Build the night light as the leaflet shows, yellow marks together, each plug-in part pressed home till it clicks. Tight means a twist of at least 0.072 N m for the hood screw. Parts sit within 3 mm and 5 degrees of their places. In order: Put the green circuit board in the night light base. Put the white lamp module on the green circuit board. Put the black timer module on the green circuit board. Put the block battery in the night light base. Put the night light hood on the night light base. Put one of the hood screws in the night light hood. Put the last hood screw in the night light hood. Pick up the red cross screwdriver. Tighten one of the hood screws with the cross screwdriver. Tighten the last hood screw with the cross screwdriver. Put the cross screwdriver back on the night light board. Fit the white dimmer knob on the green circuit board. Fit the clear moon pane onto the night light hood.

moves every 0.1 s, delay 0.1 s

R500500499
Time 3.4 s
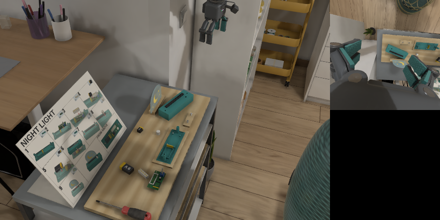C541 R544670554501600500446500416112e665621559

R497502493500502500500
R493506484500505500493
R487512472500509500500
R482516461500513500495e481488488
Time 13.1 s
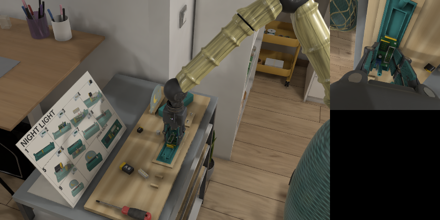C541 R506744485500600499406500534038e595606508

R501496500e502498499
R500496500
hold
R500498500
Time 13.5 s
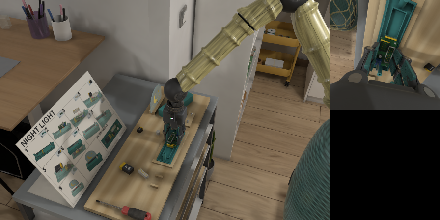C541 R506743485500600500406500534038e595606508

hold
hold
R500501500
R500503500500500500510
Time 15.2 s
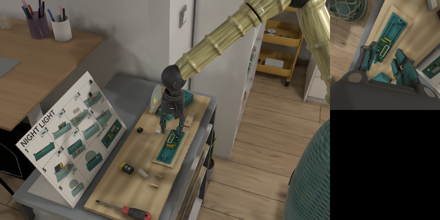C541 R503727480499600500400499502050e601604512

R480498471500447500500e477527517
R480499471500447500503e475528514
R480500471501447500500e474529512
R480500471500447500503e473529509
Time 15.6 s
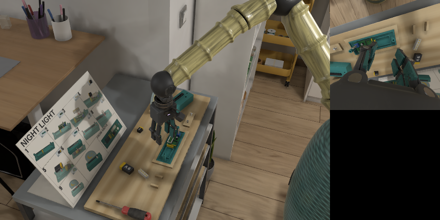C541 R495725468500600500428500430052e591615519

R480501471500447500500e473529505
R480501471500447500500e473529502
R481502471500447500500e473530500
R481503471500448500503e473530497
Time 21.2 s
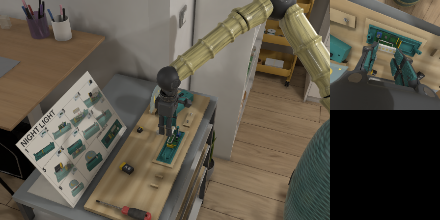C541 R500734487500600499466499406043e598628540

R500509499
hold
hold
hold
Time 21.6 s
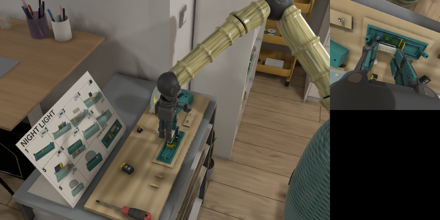C541 R500738487500600500465500406043e596629540

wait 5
R500503500
R499505500
R499506499
R500506499
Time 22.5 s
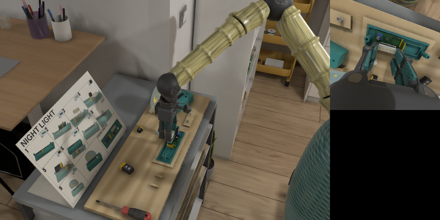C541 R500740487500600500465500406043e596629540

R500507500500499500500
R500506500
R500504500
hold
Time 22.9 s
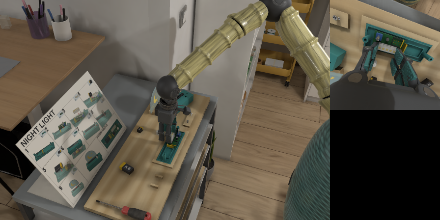C541 R500742487500600500466500406043e595630540

hold
R500504499
R500505499
R500508499
R500510499
R501510500
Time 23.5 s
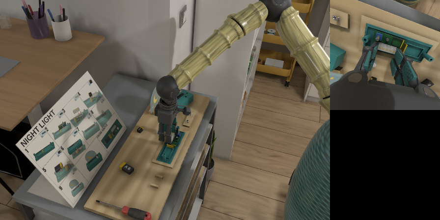C541 R500742487500600500466500406043e594630540

R501509500
R501506500
R501502500500500500500e501502502
R501498499e502501502
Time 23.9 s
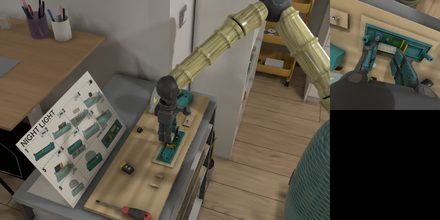C541 R500743487500600500466500406043e594630540

R501496499
R501495499
hold
R500498500
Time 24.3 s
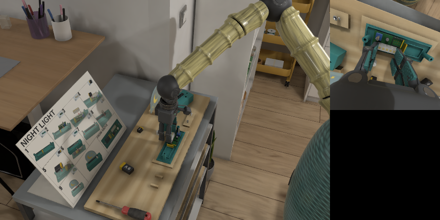C541 R500741487499600500466500406043e595630540

R500499500
hold
hold
R500502500
R500504500500500500510
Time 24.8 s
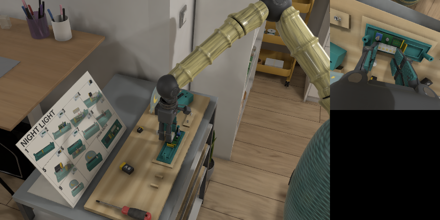C541 R500741487500600500466500406043e595630540

R500503500500500500507
hold
hold
hold
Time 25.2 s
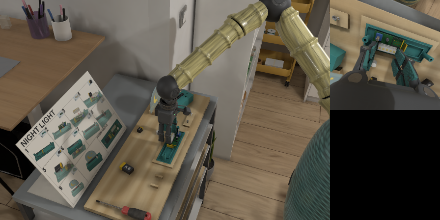C541 R500742487500600500466500406050e595630540

R500500499
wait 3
R500488500
R499475500e509492500
R495469502500501500500e508492500
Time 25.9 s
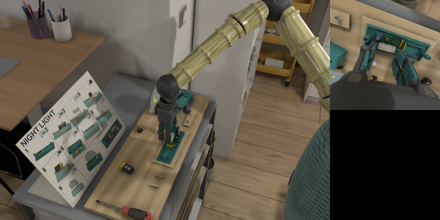C541 R500739487500600500466500406050e595630540

R488472506500503500496e503495498
R474479513500505500500e493501495
R464488517500506500497e484508493
R466495516500505500500e482510493
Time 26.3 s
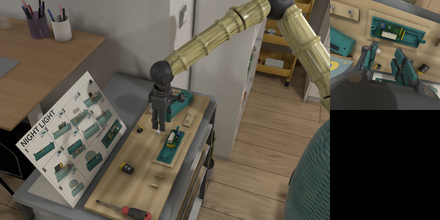C541 R492728491500600500461500408044e596628539

R472500514500505500497e483509494
R469503516500506500500e480512493
R462507519500507500500e475517492
R465518517501506500500e474521493
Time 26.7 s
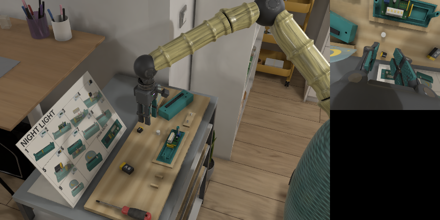C541 R478728498501600499453499412040e588633536

R474525512501504501500
R487523506
R496516502500501501497
R500509499
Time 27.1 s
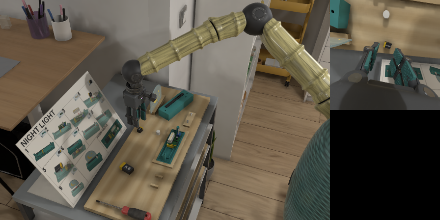C541 R468737503501600499449500414039e579641534

hold
hold
hold
hold
R500500500
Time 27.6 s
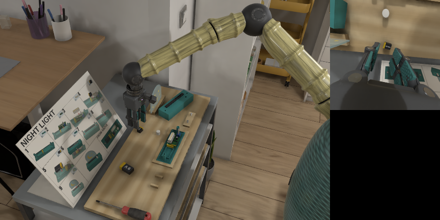C541 R468739502500600499448500414037e578641534

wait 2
R500507499501500500496
R500514499501501500494
R499515498500501500500
R499511499e498507503
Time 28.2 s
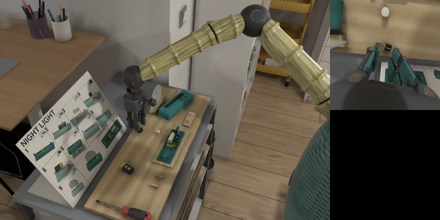C541 R468743502500600500448500415031e577642533

R500505500
hold
hold
R500500499500501500469
hold
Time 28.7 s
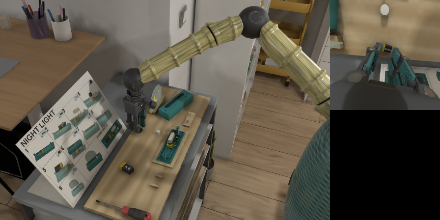C541 R468745502500600500447500415031e577644534

hold
hold
hold
hold
R500487500
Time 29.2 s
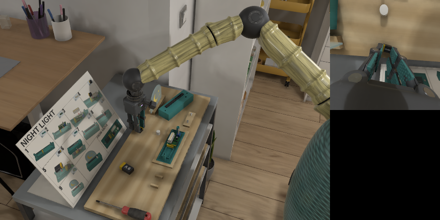C541 R468745502500600500447500415021e577644534

R501474500500497500500
R506465496500487500500e512488503
R512465492500475500500e515491508
R517472490500462500500e516495513
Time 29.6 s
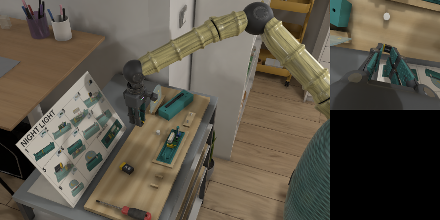C541 R470734501500600500459500409021e580640534

R520481489500453499500e515501517
R522489487501450499500e513505518
R522494487500450499500e512508518
R522497487500449499500e512510517
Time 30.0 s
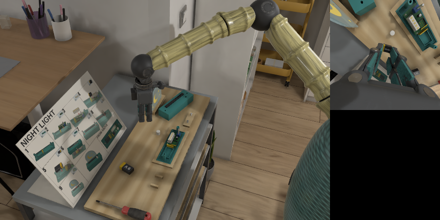C541 R479726496500600500527500404021e586640541

R522499487500449500500e510511517
R522500487500449500500e509513517
R521499486500449499500e508513515
R522500486500450499500e507513514
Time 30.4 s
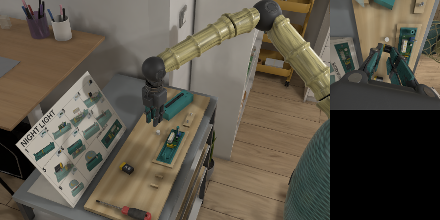C541 R488726491499600500586501449021e591644548

R522501487500450499500e507513514
R522501487500449499500e507513513
R522501487500449499500e506514512
R521502487500449500500e505514512
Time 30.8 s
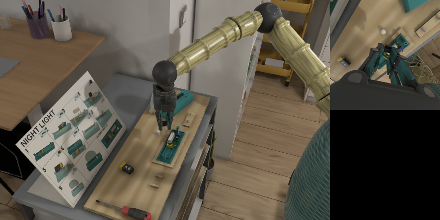C541 R498726485500600500597500523021e595649554

R521503487500450500500e505514511
R521506488500452499500e503515510
R519510489500455499500e502516509
R513515492500468499500e500514507
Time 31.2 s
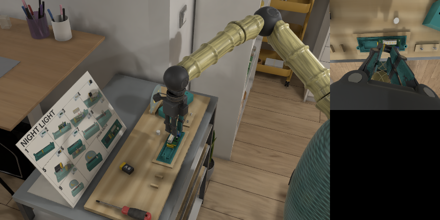C541 R507727480500600500556500583021e597656559

R508520495500482500500e498514505
R503518498500492500500e497511503
R501515499
R500508499
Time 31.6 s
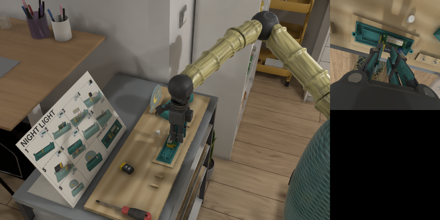C541 R510735478500600500534500594021e596661562

hold
hold
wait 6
R501503500
R502506500
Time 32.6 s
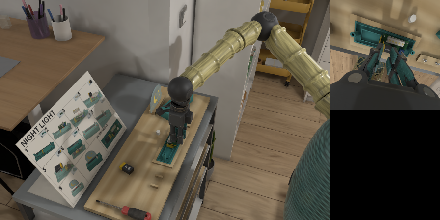C541 R510737478500600500534500594021e596662562

R501507501500501500500
R500507500
R500507500
R500507499
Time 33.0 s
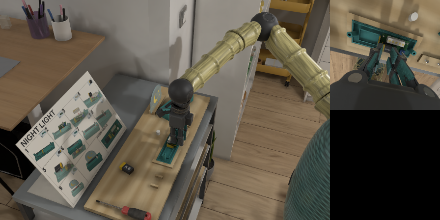C541 R510739478500600500535500594021e596663562

R500505500
hold
hold
R500504500
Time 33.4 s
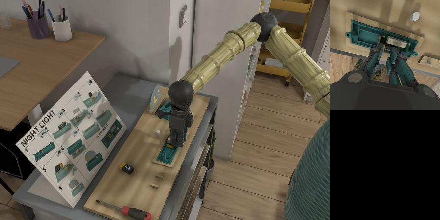C541 R510741478500600500535500594021e596663562

R500506500
R500508500e498507502
R500511500
R500511500
hold
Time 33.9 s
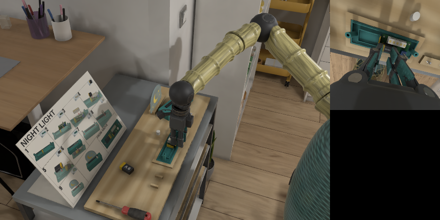C541 R511741478499600500535500594021e595664562

R500506500
R500502500
R500499500
R500497500
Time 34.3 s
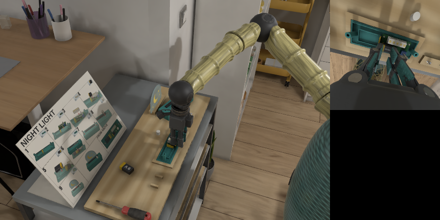C541 R510741478500600500535500594021e595664562

R500496500
hold
hold
hold
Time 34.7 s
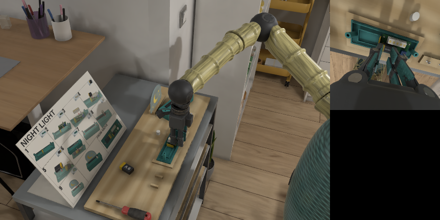C541 R510740478500600499535500594021e596663562

R500501500
R500503500501500500510
R500502500500500500506
R501501500500500500500
hold
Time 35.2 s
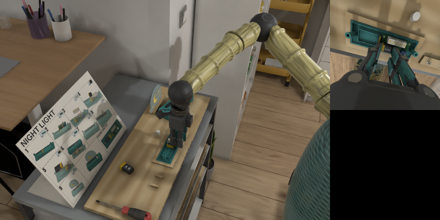C541 R510741478500600500535500594027e595663562

hold
hold
R500489500e502498500
R499477499e503492498
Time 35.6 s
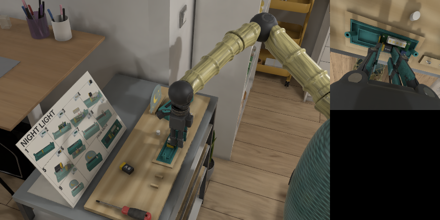C541 R511741478500600500535500594027e595663562

R492472495500501500500e497488493
R483475489500503500504e488488487
R470482482500505500500e476491478
R460490476500506500507e465494470
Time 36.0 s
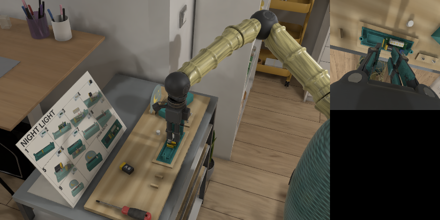C541 R505729475500600500538500593027e594659559

R455496472500507500500e461497466
R453499471500507501510e461500465
R454500472500507501500e463503464
R454500473500508501503e465503463
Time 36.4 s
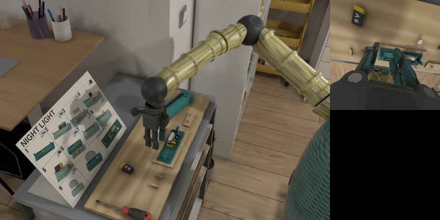C541 R486728463501600500547500588037e578658545

R455503473500508501500e465505461
R456508473500507501500e467508462
R464518478500506501500e473513469
R475525485501504501500e480515479
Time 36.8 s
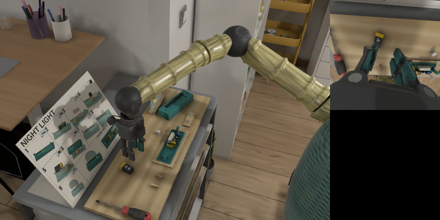C541 R467730451501600499557500583040e563660528

R487523494
R496517498
R500509500
R501503500500500501500
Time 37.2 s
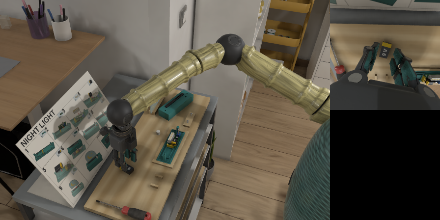C541 R462739449501600500559499581040e557665522

R500500500
hold
hold
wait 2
R500508500500500500497
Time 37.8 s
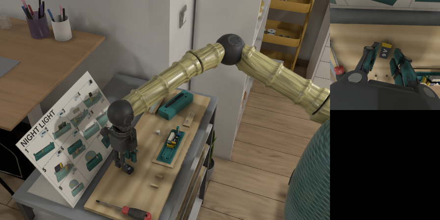C541 R462739449500600500559500581040e557665522

R500516500500500500495
R500517500500499500500
R500512500e499509503
R501506500
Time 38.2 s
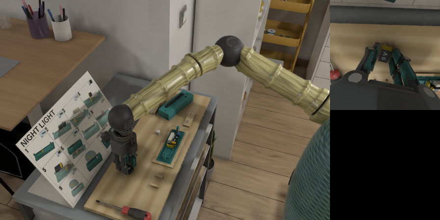C541 R462744449500600500558500582035e556667522

hold
hold
R500500499500500500465
hold
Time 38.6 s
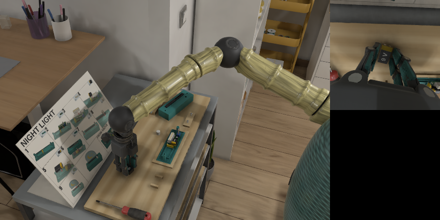C541 R463745449500600500558500582035e556669523

R500500500
hold
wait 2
R500486500
R502471501500502500500
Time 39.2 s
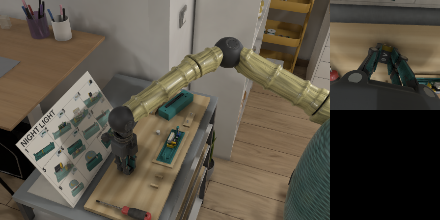C541 R462746449500600500558500582025e556669523

R511460505500510500500e513477506
R522460510500521500500e521474515
R535470518499534500500e530469523
R545482522499543500500e537469529
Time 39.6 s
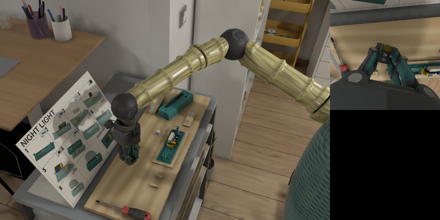C541 R467731451499600500570500571025e562660526

R549492524499548499500e540472530
R550499525499549499500e541473527
R548505524499548499500e539476524
R544510522499543499500e535481520
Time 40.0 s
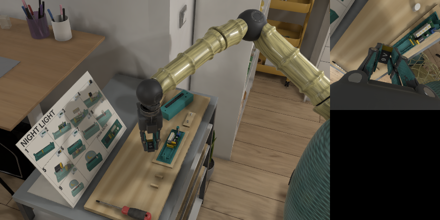C541 R487726461499600500599501511025e579647538

R530519515500529499500e520491512
R515526507500515499500e505502506
R504524502500506499500e497507502
R501518501
